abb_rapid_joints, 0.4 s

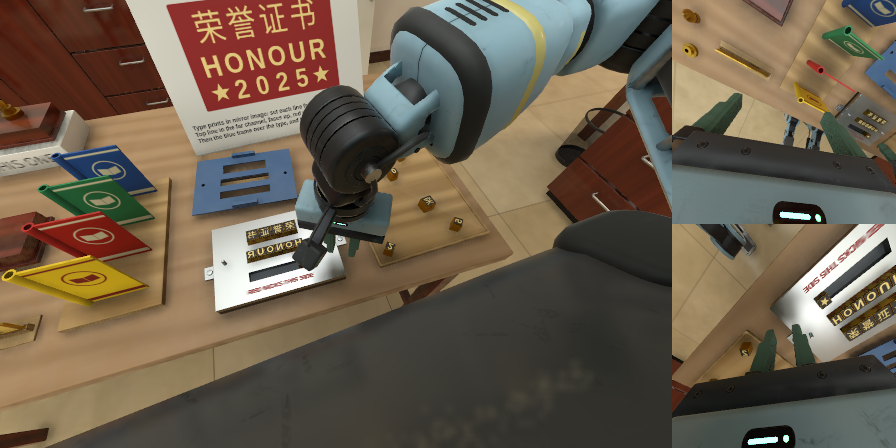R joints 137 31 -106 129 -85 75 -52, 371 -97 62, 1 0 -100, 54 84 1, 23. L joints 152 65 -98 109 -71 104 -123, 450 350 233, 0 0 -100, 20 -98 0, 110. Torso joints 342. Base. Head -20 58. Camera 200 -24 428, 49 -18 -85, -35 -94 0
T_ROB_R: MoveAbsJ [136.9,30.7,-106.3,128.6,-85.2,75.2,-51.7], vmax, fine, tool0;
T_ROB_R: g_MoveTo 23.3;
T_ROB_L: MoveAbsJ [151.8,64.8,-97.6,108.9,-71.4,104.5,-122.8], vmax, fine, tool0;
T_ROB_L: g_MoveTo 110.0;
Set_torso [342.0];
Set_base [0.0,0.0,0.0];
Set_head [-20.3,58.2];

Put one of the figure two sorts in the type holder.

T_ROB_R: MoveAbsJ [137.1,39.4,-106.5,133.8,-86.5,77.1,-94.3], vmax, fine, tool0;
T_ROB_L: MoveAbsJ [151.9,64.7,-97.5,108.9,-71.4,104.6,-122.8], vmax, fine, tool0;
Set_head [-20.2,58.1];
